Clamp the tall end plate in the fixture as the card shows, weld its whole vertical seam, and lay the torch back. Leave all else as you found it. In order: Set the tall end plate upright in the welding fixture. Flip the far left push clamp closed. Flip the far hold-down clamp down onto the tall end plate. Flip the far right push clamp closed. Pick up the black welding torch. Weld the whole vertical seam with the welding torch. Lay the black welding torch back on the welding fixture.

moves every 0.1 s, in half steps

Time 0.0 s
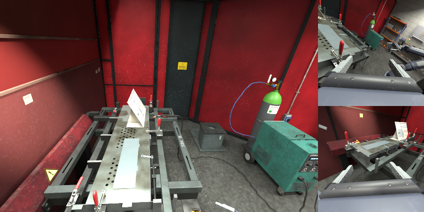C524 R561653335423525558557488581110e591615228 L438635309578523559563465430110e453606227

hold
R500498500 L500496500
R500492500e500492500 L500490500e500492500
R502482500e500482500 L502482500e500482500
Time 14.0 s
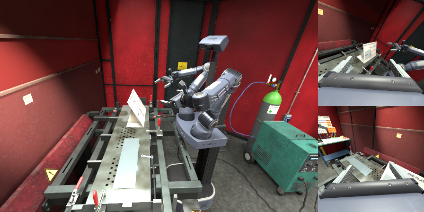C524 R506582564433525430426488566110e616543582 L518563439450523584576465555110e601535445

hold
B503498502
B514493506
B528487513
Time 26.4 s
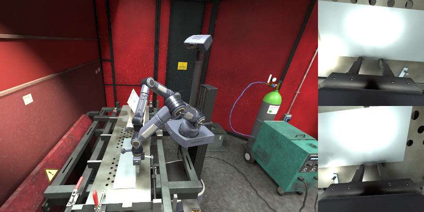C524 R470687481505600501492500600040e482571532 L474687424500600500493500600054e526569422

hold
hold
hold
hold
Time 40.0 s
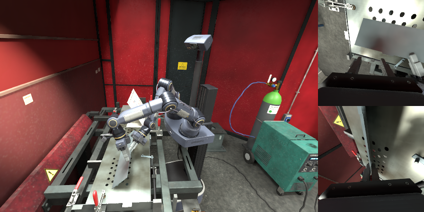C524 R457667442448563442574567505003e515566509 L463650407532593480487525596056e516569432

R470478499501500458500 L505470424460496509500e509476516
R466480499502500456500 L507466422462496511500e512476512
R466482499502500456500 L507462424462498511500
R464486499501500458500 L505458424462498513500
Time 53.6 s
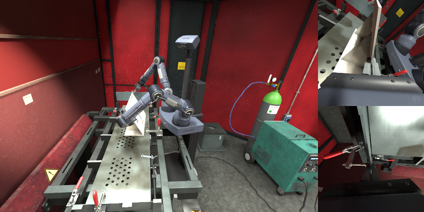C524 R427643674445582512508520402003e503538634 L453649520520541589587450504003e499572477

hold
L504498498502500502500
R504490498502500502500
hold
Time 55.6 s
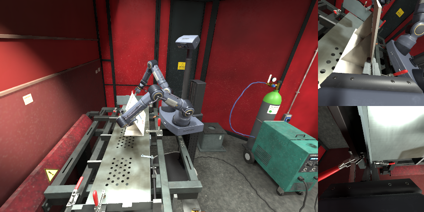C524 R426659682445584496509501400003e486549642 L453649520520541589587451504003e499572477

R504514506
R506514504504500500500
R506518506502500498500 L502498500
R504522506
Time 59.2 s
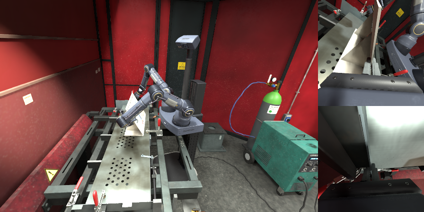C524 R422675681445583496508500400003e477560648 L453649520520541589587451504003e499572477

R514492506
hold
hold
R512494506
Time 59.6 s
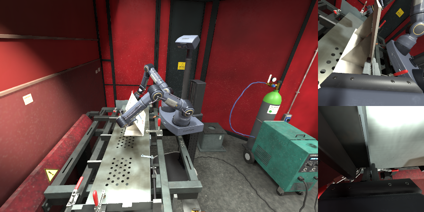C524 R422675681445583496509500400003e477560648 L453649520520541589587451504003e499572477

R510496506
R510498506
hold
hold
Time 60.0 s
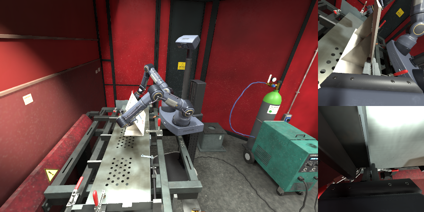C524 R422675681445583496508500400003e477560648 L453649520520541589587451504003e499572477

R504502504500500498515
R502500502500500498510
hold
hold
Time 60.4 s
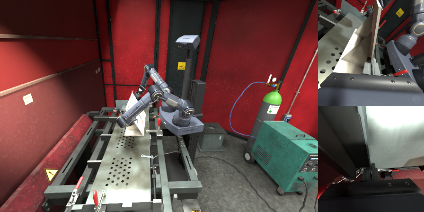C524 R422675682445583496508500400011e477560648 L453649520519541589587451504003e499572477

R502500502
R502500496
R502498496
hold
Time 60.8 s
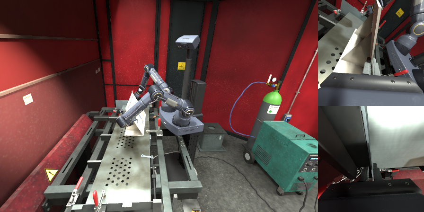C524 R422675682446584496508500400013e477560648 L453649520520541589587451504003e499572477

hold
hold
hold
R502498498500500500487
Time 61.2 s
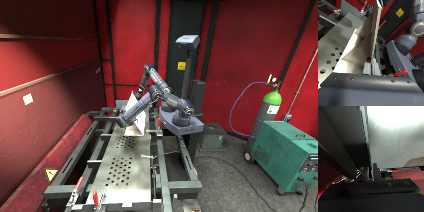C524 R422675682446584496509500400013e476560648 L453649520520541589587451504003e499572477

hold
hold
hold
hold
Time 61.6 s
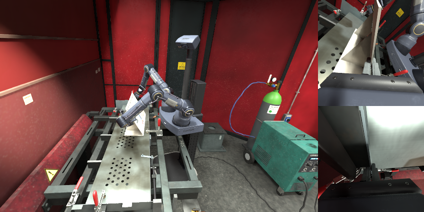C524 R422675681446584495509500400003e476560648 L453649520520541589587451504003e499572477

hold
hold
hold
hold
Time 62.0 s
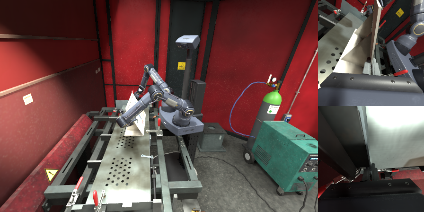C524 R422675681446584496508500400003e476560648 L453649520519541589587451504003e499572477

hold
R504498500
R506498500
R510498500
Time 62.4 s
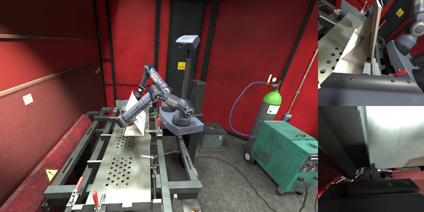C524 R422675681446584496508500400003e476560648 L453649520520541589587451504003e499572477

R512498500
hold
R508498502
R508500502
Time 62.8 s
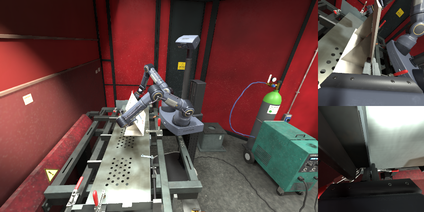C524 R422675681446584496508500400003e477560648 L453649520520541589587451504003e499572477

hold
hold
R506500502500498500531
R504500502
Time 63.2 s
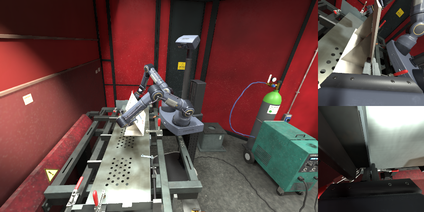C524 R422675681446584495509500400003e477560648 L453649520519541589587451504003e499572477

R502500502
R504498502
R510484502
R520468499500502500500
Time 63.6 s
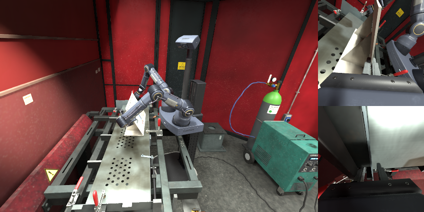C524 R423674682446584495509500400034e477560648 L453649520520541589587451504003e499572477

R528450487498504500500
R529442469494508498500
R512446436486516492500e528452449
R495458406480522487500
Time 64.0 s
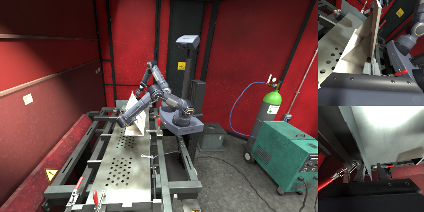C524 R427663673449586494500493400034e484550642 L453649520519541589587451504003e499572477

R477472399478526485500
R469480411477528483500
R456494432477528483500
R446504450477528483500
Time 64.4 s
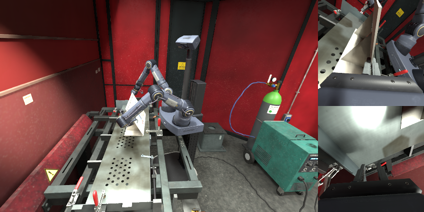C524 R419661656458590489479479405034e482547630 L453649520519541589587451504003e499572477

R435514464477530483500
R431518472476530485500
R429520474476530485500e431558468
R429518476476528485500e433562472
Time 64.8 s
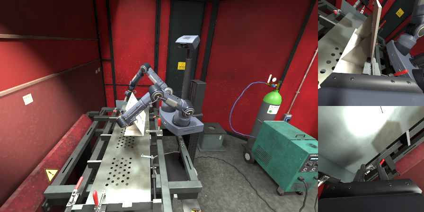C524 R404664650466592482457468416034e469556623 L453649520519541589587451504003e499572477

R427520475476528485500e439566480
R429524478476530487500e444570490
R429534476476530485500
R429544478476530485500
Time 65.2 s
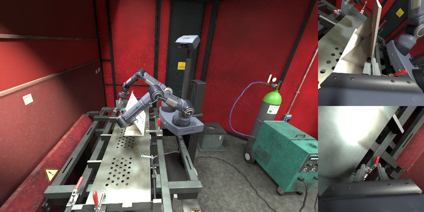C524 R389671645472592474437461432034e457570619 L453649520519541589587451504003e499572477

R429562480476528485500
R433572482478526487500
R447574480482520491500
R463564481488514496500
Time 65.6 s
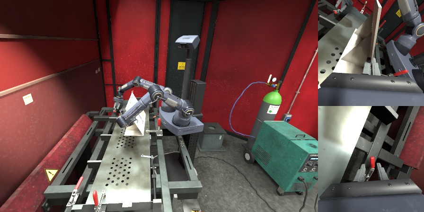C524 R376685641475590465424460449034e449591623 L453649520520541589587451504003e499572477

R475554481
R483546481
R489538484
R492528488
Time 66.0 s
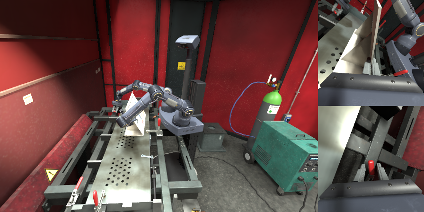C524 R373695638475590464423459451034e446602624 L453649520520541589587451504003e499572477

R498514494
R502504498500502500500
hold
hold
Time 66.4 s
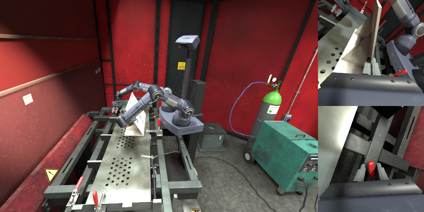C524 R372696637475590465422459452034e446604624 L453649520519541589587451504003e499572477

hold
hold
R502496500
hold
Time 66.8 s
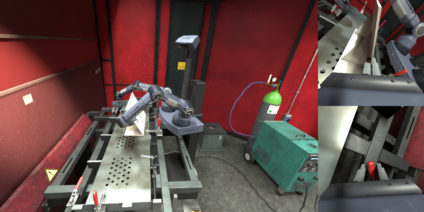C524 R372696638475590465422459452034e446604624 L453649520520541589587451504003e499572477

hold
hold
R502498500500500500480
hold
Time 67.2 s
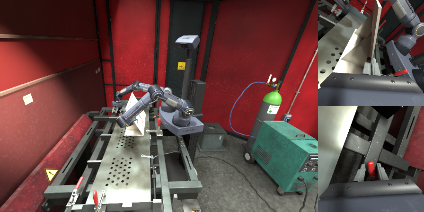C524 R372696638475590465422459452034e446604624 L453649520520541589587451504003e499572477

hold
R502496498
hold
hold
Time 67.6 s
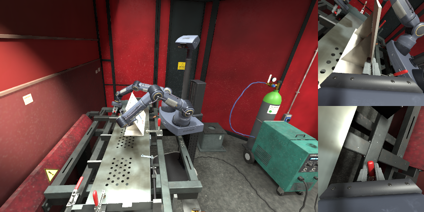C524 R372696638475590465423459452021e446604624 L453649520520541589587451504003e499572477

hold
R504498500500500500500
hold
hold
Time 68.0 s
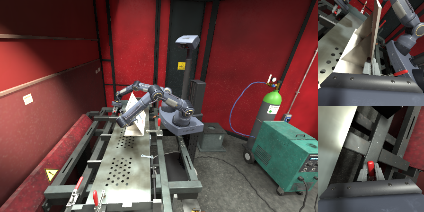C524 R372696638475590465423459451021e446604624 L453649520520541589587451504003e499572477

R504492502502502500500
R504484504504504498500
R504472510506506496500
R503464516508508496500
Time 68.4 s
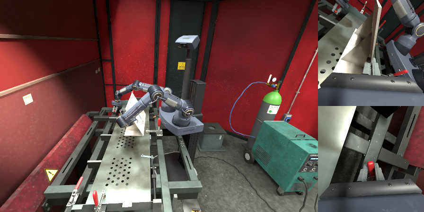C524 R372693639477592468420463452020e446603623 L453649520520541589587451504003e499572477

R501460522508510500500
R501460526506510504500e502476490
R499462530504512508500
R499464534502514512500
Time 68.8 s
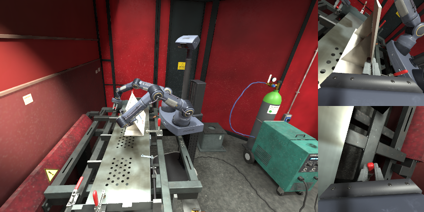C524 R371686644472592473418462456018e447597622 L453649520519541589587451504003e499572477

R499470534498516514500
R499472540494522514500
R497476542492528514500
R497480542490532512500
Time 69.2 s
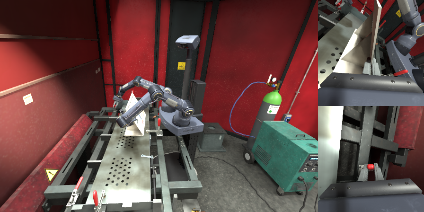C524 R371682650460587472418452469018e449592626 L453649520519541589587451504003e499572477

R499486538490532508500
R499490530490528504500
R501492520492522502500
R502496504
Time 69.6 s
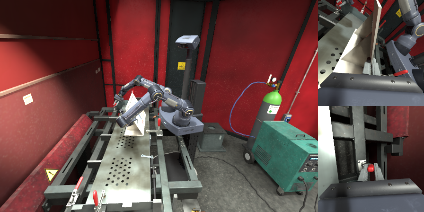C524 R370680656451583474416447489018e450590630 L453649520520541589587451504003e499572477

hold
hold
R502496498500502500514
R502496498500502500512
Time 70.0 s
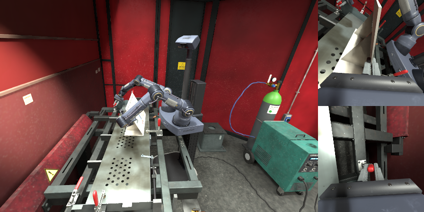C524 R370680656451583474416447489018e450590630 L453649520520541589587451504003e499572477

hold
hold
hold
hold
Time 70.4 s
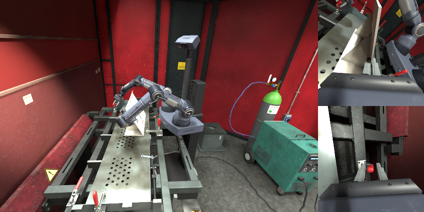C524 R370680656451583474416447490032e450589629 L453649520519541589587451504003e499572477

R504496500
R510486502
R518472507
R528456511502498500500
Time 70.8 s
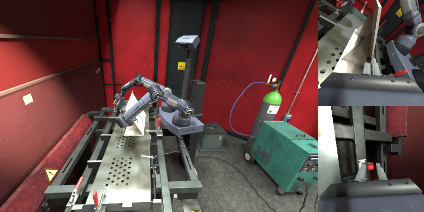C524 R372677657451583475416447490030e451587629 L453649520520541589587451504003e499572477

R537442515506494500500
R545428518514488502500
R551420518522482507500e535424481
R557414520528478507500e541420477
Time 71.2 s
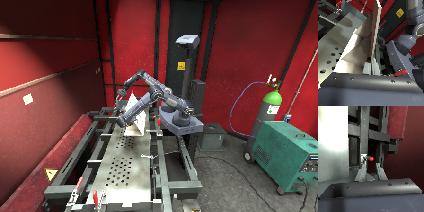C524 R381662661450584479419446476030e457573628 L453649520519541589587451504003e499572477

R557416520530476507500e547422480
R557414522532476507500e553424486
R557416522530476507500e558430488
R557422528530476507500e560438496
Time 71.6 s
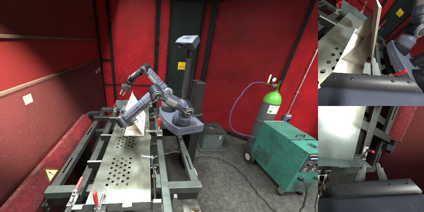C524 R392645666448585489428450452030e469557625 L453649520519541589587451504003e499572477

R559432538530474507500e558446504
R560452558530474507500e551460518
R561472574530476507500e541476529
R563486586530478509500e535488537
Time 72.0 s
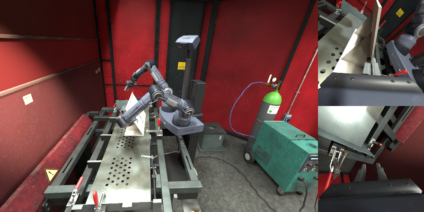C524 R404637678445583498441459430030e480548628 L453649520519541589587451504003e499572477

R563490592530476509500e529494543
R563494596528476507500
R563492598530476507500
R563494596530478509500
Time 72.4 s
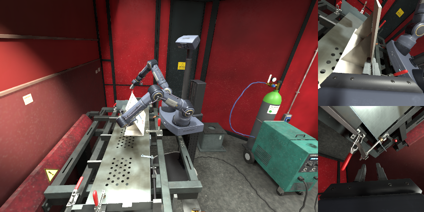C524 R417635698440580505457472414030e486547637 L453649520520541589587451504003e499572477

R561498592530478509500
R553514594528478507500
R539536591528478507500
R523562585524480507500
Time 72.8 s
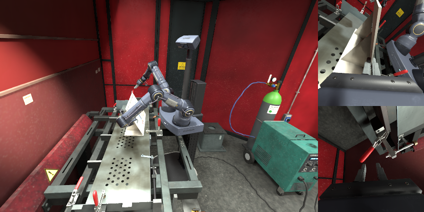C524 R426641718434575510472488405030e486552648 L453649520519541589587451504003e499572477

R509578574520484507500e464576563
R500582564518486505500
R490582556516488505500
R476572543512492502500
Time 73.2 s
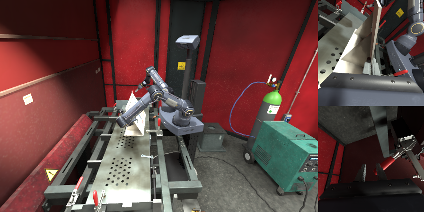C524 R425658731431571512482498402030e480569661 L453649520520541589587451504003e499572477

R463556525506498502500 L502498500
R458534509504500502500 L502498514
R460514497 L501498530
R476484487 L500498548
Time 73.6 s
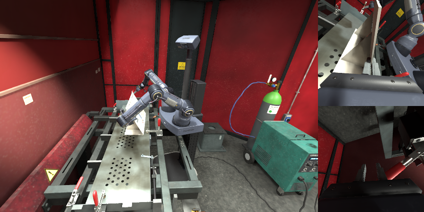C524 R416664733430570513483500402030e476578664 L452649524519541589587451504003e498572478

R493458478 L498498558
R503444470 L498498564
R501442464 L498498564
R501446460 L498498564
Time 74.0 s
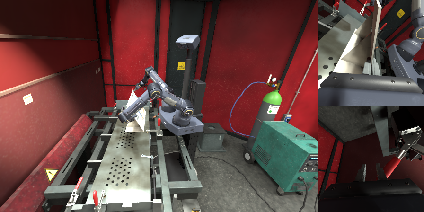C524 R417654727430571513482501402030e477569659 L451649538519541589587451504003e497570483

R499450458 L496498564
R500454454 L496498564
R498460450e511458464 L498498560
R498464448e511460464 L500498552
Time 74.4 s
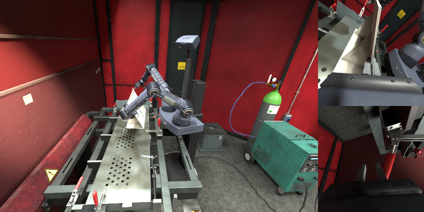C524 R417646718430571513482501402030e481560652 L450649551519541589587451504003e495570488

R496466442 L499498542
R494472442 L499498522
R492474440
R490480446
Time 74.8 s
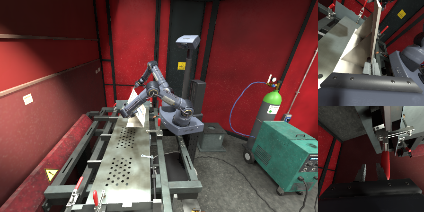C524 R417642707430571513483501402030e485552646 L450649555520541589587451503003e493570491

R490484456
R489492474
hold
hold
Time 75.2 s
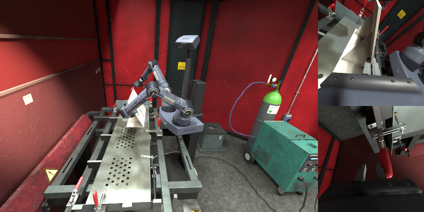C524 R416640703430570513482501402030e487549643 L450649555520541589587451503003e493570491

hold
R518482497500500500521 L502498498500500500537
R536468497500500498500
R554466500504502490500
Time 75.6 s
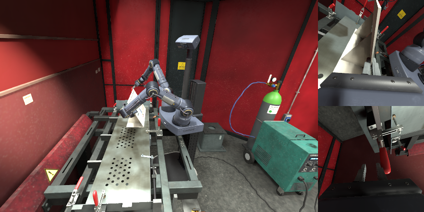C524 R419637703430571513482501402030e490546642 L450649555520541589587450503004e493570491

R560482506511504480500
R550504512517508475500
R533520515523508473500 L502498496
R517520519529506475500 L497490478
